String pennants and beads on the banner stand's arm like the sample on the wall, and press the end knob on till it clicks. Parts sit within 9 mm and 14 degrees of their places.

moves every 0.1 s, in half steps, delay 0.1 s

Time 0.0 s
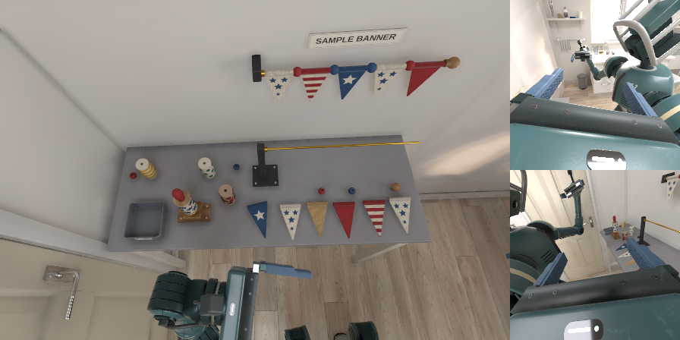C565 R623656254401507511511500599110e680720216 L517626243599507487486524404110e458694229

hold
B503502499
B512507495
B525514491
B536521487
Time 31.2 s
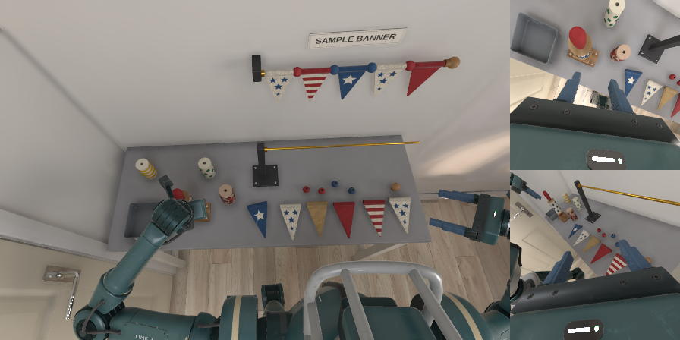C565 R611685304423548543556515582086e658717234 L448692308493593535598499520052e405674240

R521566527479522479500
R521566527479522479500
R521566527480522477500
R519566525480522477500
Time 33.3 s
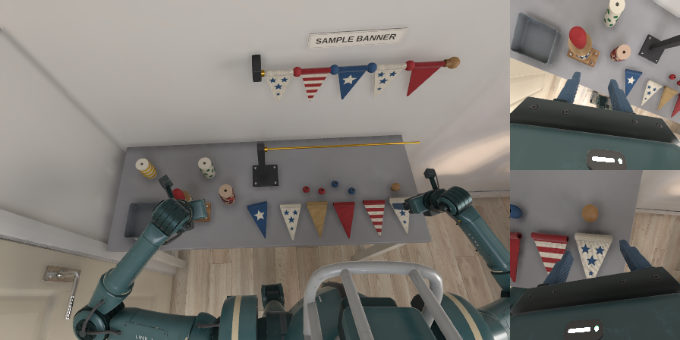C565 R622742326490595529595500532086e663706247 L448692308493593535598499520052e405674240

R497536515
R497526510
R498518507
hold
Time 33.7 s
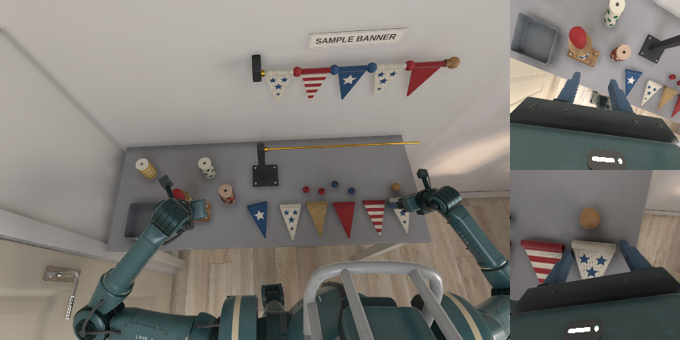C565 R622749329490595529595500532086e661709248 L448692308493593535598499520052e405674240

R500502500
hold
hold
R500502500500502500497
hold
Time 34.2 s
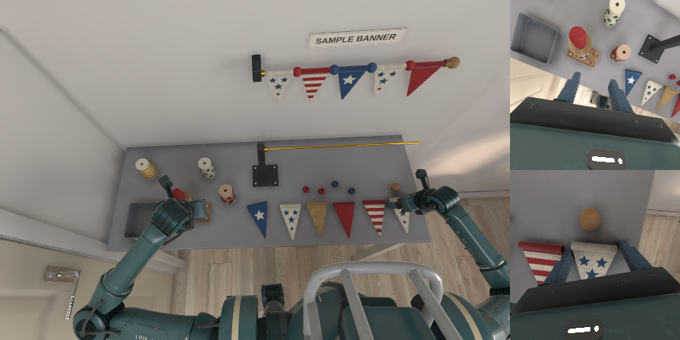C565 R621749329490595529595501531086e661709248 L448692308493593535598499520052e405674240

R500502500500500500497
hold
R501502502500500500497
hold
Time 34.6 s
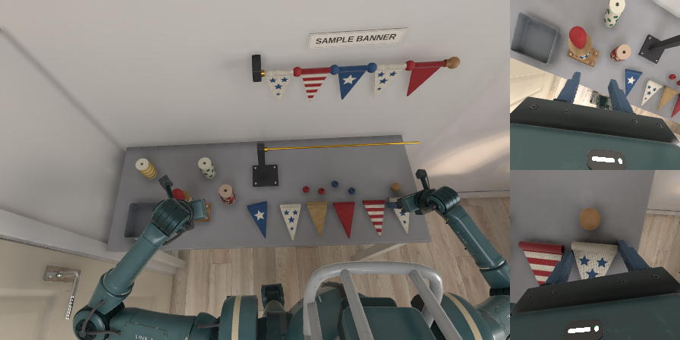C565 R621749329490595529595501531078e661709248 L448692308493593535598499520052e405674240

R500502500500500500497
hold
hold
R500502500500500500497
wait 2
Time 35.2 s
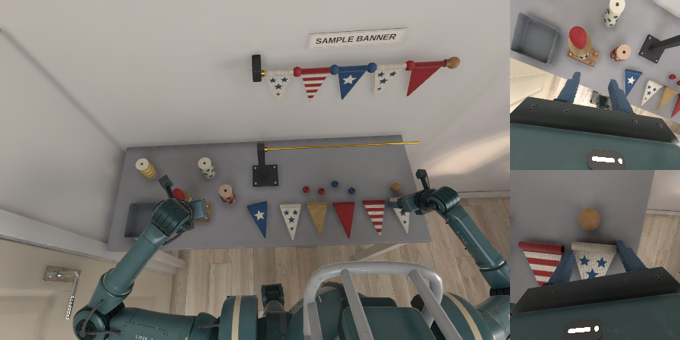C565 R621749329490595529595501531074e661709248 L448692308493593535598499520052e405674240

R500502500500500500497
hold
hold
R500502500500500500497
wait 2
R500502500500500500497
hold
R501496502
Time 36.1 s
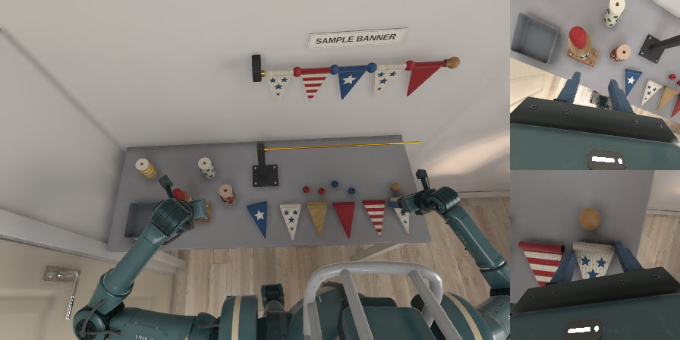C565 R621749329490595529595501531069e661709247 L448692308493593535598499520052e405674240

R501488502500500500497
R503470500502498499500
R504446499506498498500
R510424500512496499497
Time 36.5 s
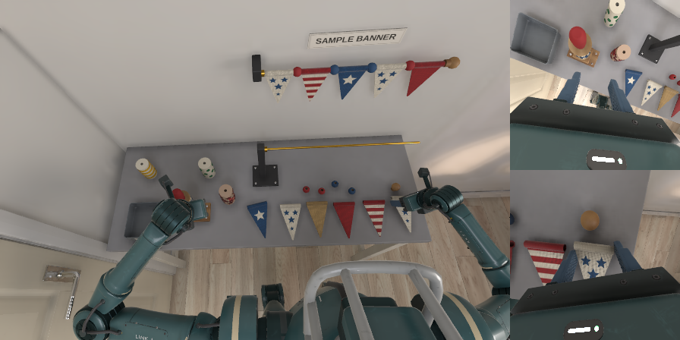C565 R622745329490595530595500532067e662708248 L448692308493593535598499520052e405674240

R518408504517496499500
R525402506520496500500e522460483
R530402513524494499497e520462480
R535406523524494499500
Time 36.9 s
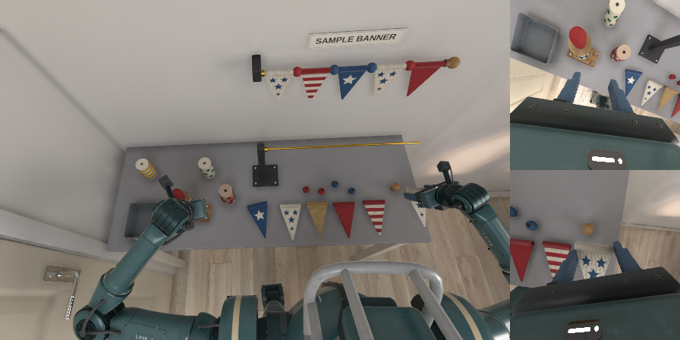C565 R626725330489590542594495534065e667700245 L448692308493593535598499520052e405674240

R538410534524494499500
R536416550526494498497
R529428568526494498500
R518446579526494498500
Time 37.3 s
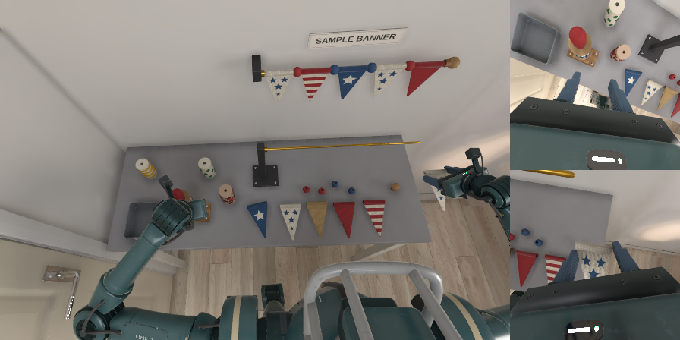C565 R634706340488580558592487537062e669694245 L448692308493593535598499520052e405674240

R506464586524496499497
R496478581522496499500
R490488563517496499500
R492496539510498500500
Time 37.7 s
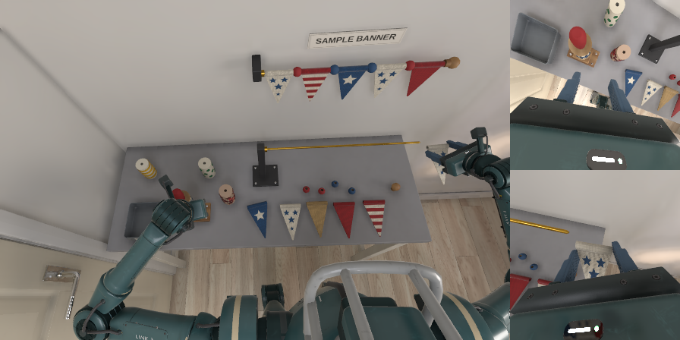C565 R635698357486570570590480538060e665697256 L448692308493593535598499520052e405674240

R497500515504500499497
hold
hold
hold
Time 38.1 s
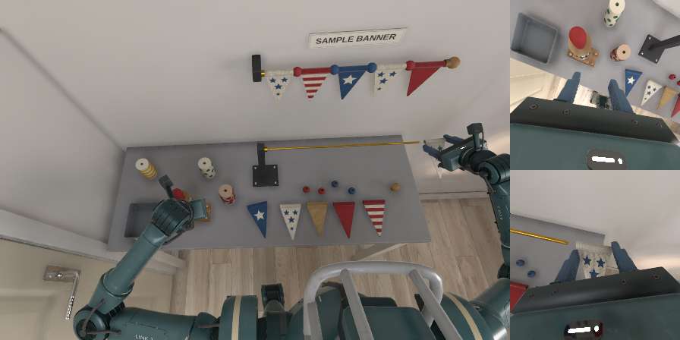C565 R634698360485567572590479538058e663699259 L448692308493593535598499520052e405674240

R500500500500500500497
hold
R492500499
R483502498
R476502498501500502497
R472502499
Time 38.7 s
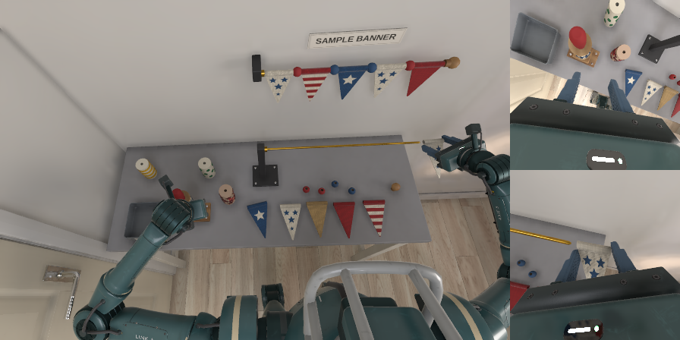C565 R631698360485567573590479538056e662699260 L448692308493593535598499520052e405674240

R464502500
R460500500
R457500500
R456500498500500500497
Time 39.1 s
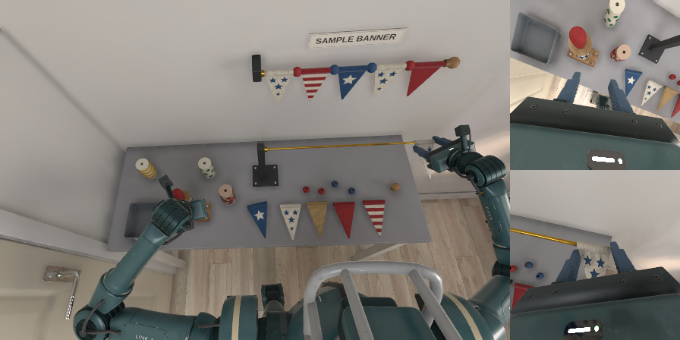C565 R625698360485567573590479537055e660701262 L448692308493593535598499520052e405674240

R466500498
R474500499
hold
hold
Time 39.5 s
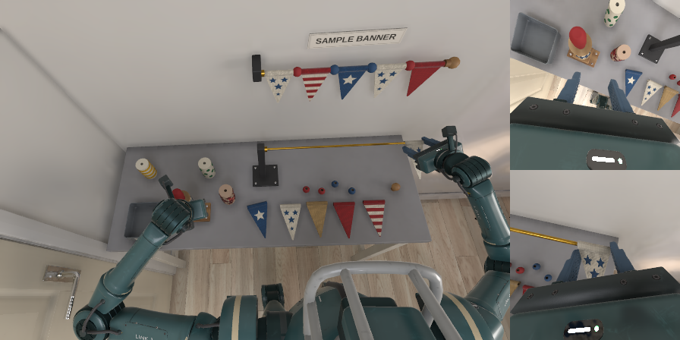C565 R617698360485567573590479537054e658702265 L448692308493593535598499520052e405674240

R500500500500500500497
hold
R500500500500500500533
hold
hold
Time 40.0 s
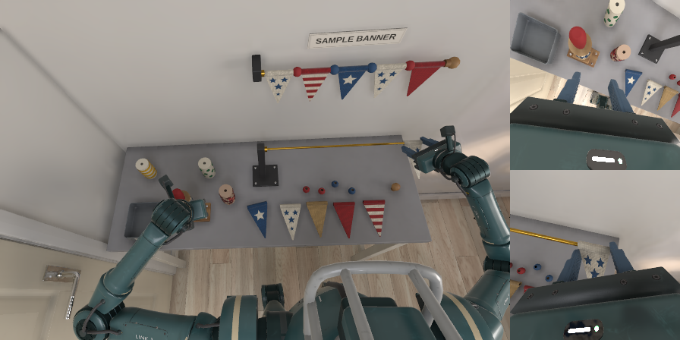C565 R617698360485567573590479537055e658702266 L448692308493593535598499520052e405674240

hold
hold
hold
hold
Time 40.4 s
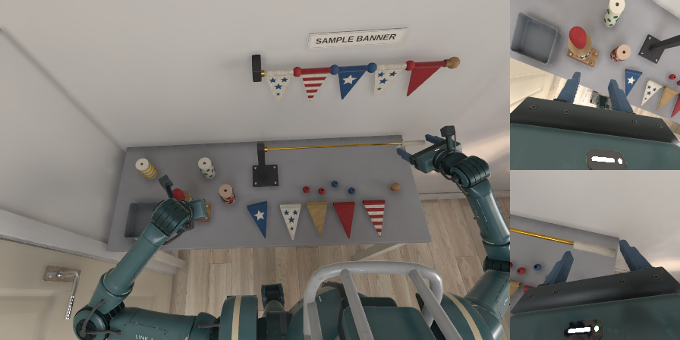C565 R617698360485567573590479537086e658702266 L448692308493593535598499520052e405674240

hold
hold
R498498494
R496494485
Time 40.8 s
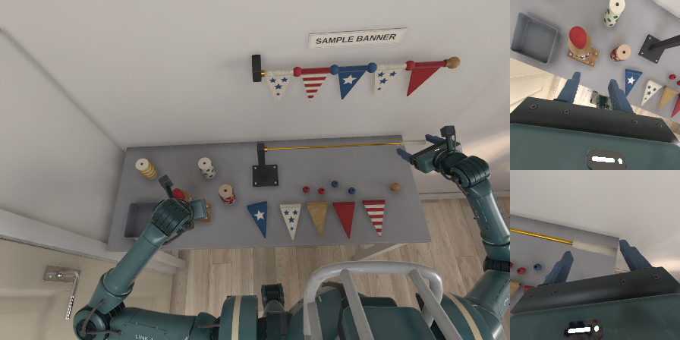C565 R617698360485567573590479537086e658702266 L448692308493593535598499520052e405674240

R491486469
R485484454e509498483
R467490440497500500500
R446502433496500501500
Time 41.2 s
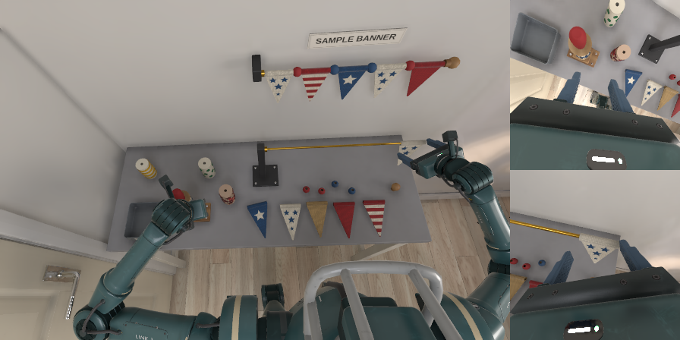C565 R614696351486567573590479537086e660702262 L448692308493593535598499520052e405674240

R429514436491502502500
R419528444486504501500
R412540454481504502500
R410546461480504503500
